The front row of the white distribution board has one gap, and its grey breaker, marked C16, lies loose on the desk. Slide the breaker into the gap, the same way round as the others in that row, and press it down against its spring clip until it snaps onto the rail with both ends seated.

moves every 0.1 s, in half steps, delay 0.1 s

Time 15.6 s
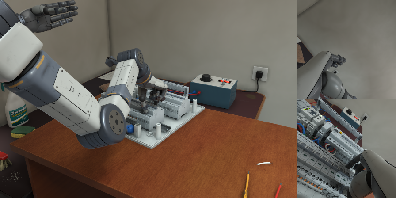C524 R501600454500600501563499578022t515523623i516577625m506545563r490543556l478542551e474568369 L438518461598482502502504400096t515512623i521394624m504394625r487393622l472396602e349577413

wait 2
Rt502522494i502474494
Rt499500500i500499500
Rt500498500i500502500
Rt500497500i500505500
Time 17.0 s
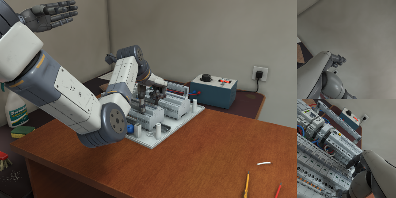C524 R500597454501600501563499578037t515511624i515583625m506543573r490541564l479539558e474567369 L438518461598482502502504400096t515512623i521394624m504394625r487393622l472396602e349577413

R490432480516500491500t500495500i500505500
R485438471525500487500
R481444464529500485500t500495500i500505500
R478454460531500485500
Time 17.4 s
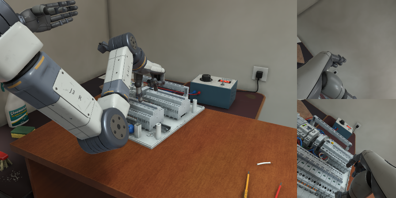C524 R498583450507599513562485577044t515507624i515588625m506544574r490541566l479540559e475569364 L438518461598482502502504400096t515512623i521394624m504394625r487393622l472396602e349577413

R476460459527500486500t500495500i500505500
R478468459520500490500
R483478470511500495500
R492490486
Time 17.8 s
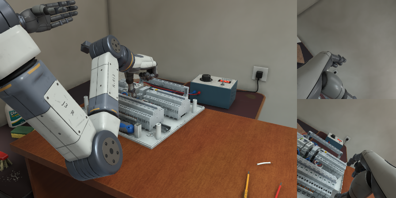C524 R494574442517593532559464572052t515502624i515593625m506544574r490541566l479540559e473573351 L438518461598482502502504400096t515512623i521394624m504394625r487393622l472396602e349577413

hold
hold
hold
hold
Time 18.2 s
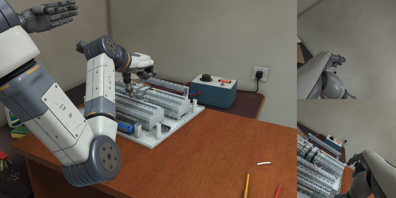C524 R493572440518592533559462571053t515501624i515593625m506544574r490541566l479540559e472574349 L438518461598482502502504400096t515512623i521394624m504394625r487393622l472396602e349577413

hold
hold
hold
hold
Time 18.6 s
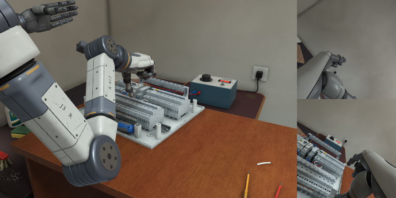C524 R493573440518593533559463571053t515501624i515593625m506544574r490541566l479540559e472574349 L438518461598482502502504400096t515512623i521394624m504394625r487393622l472396602e349577413

hold
hold
hold
hold
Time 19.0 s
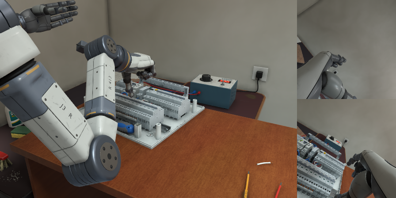C524 R493573440518593533559463571053t515501624i515593625m506544574r490541566l479540559e472574349 L438518461598482502502504400096t515512623i521394624m504394625r487393622l472396602e349577413

done
